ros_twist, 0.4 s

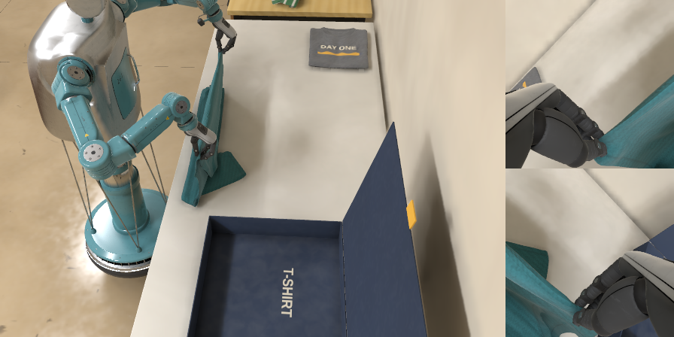R 452 -290 211, -25 0 -97, 97 0 -25, 1, tips 15 35 125, 22 50 126, 4 52 126. L 445 328 210, -25 0 -97, -97 -1 25, 0, tips 16 -35 125, 22 -50 126, 5 -48 126. Base. Camera 778 -1559 1434, -9 70 -71, 100 9 -3

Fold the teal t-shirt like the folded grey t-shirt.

right_twist: {linear: {x: 0.062, y: -0.002, z: -0.084}, angular: {x: 0.00, y: -0.06, z: 0.01}}
right_gripper: {position: 0.000}
right_thumb: {thumb_x: 0.000, thumb_y: 0.000, thumb_z: 0.000}
right_index: {index_x: 0.000, index_y: 0.000, index_z: 0.000}
right_middle: {middle_x: 0.000, middle_y: 0.000, middle_z: 0.000}
left_twist: {linear: {x: 0.060, y: 0.000, z: -0.085}, angular: {x: 0.00, y: -0.06, z: 0.00}}
left_gripper: {position: 0.000}
left_thumb: {thumb_x: 0.000, thumb_y: 0.000, thumb_z: 0.000}
left_index: {index_x: 0.000, index_y: 0.000, index_z: 0.000}
left_middle: {middle_x: 0.000, middle_y: 0.000, middle_z: 0.000}
cmd_vel: {linear: {x: 0.000, y: 0.000}, angular: {z: 0.000}}
